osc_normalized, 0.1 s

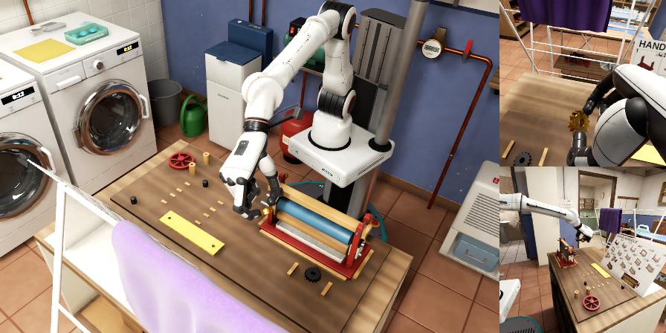R 695 299 197, -5 47 -88, 99 10 0, 18, tips 24 39 154, 25 92 156, 9 63 89, -14 60 80, -31 59 73. Base. Camera 1182 786 909, -51 -57 -64, -76 65 2

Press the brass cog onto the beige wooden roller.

[-0.051, -0.099, -0.003, 0.120, 0.016, 0.017, 0.96, 0.000, 0.000, 0.000, 0.000, 0.000, 0.000, 0.000, 0.000, 0.000, 0.000, 0.000, 0.000, 0.000, 0.000, 0.000, 0.000, 0.000, 0.000]
